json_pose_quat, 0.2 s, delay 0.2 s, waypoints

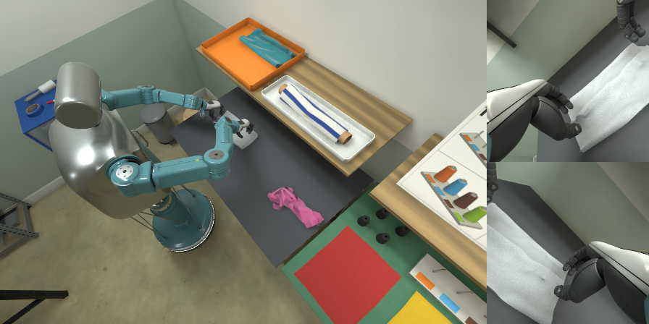R 604 -109 65, 4 0 -100, 100 9 4, 33, tips 15 23 124, 21 71 125, 4 71 125. L 564 101 65, 4 0 -100, -100 -9 -4, 33, tips 15 -23 124, 21 -71 125, 4 -71 126. Base. Camera 250 -797 1073, 20 47 -86, 80 -59 -13
{"right": {"position": [0.604, -0.109, 0.065], "rotation": [0.012, 0.674, 0.739, 0.014], "gripper": 0.033, "thumb": [0.015, 0.023, 0.124], "index": [0.021, 0.071, 0.125], "middle": [0.004, 0.071, 0.125]}, "left": {"position": [0.564, 0.101, 0.065], "rotation": [0.014, -0.738, 0.674, -0.013], "gripper": 0.033, "thumb": [0.015, -0.023, 0.124], "index": [0.021, -0.071, 0.125], "middle": [0.004, -0.071, 0.126]}, "base": [0.000, 0.000, 0.000]}

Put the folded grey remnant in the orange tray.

{"right": {"position": [0.596, -0.111, 0.063], "rotation": [0.010, 0.674, 0.738, 0.013], "gripper": 0.040, "thumb": [0.015, 0.019, 0.124], "index": [0.021, 0.075, 0.125], "middle": [0.004, 0.075, 0.125]}, "left": {"position": [0.561, 0.101, 0.063], "rotation": [0.012, -0.739, 0.673, -0.012], "gripper": 0.040, "thumb": [0.015, -0.019, 0.124], "index": [0.021, -0.074, 0.125], "middle": [0.005, -0.074, 0.126]}, "base": [-0.001, 0.000, 0.000]}
